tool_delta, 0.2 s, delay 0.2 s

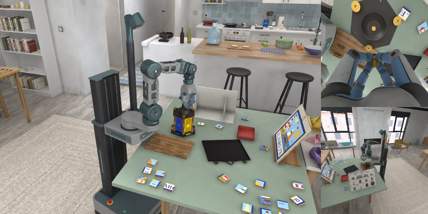R 185 744 1497, 0 100 0, 82 0 -57, 12, tips 0 -16 156, 16 0 157, 0 15 157, -15 0 157. Base. Camera 1801, 0 45 89, 100 0 0

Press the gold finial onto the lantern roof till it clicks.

R551452459501500500488t500512494i479500488m500478487r522500487 B500500500
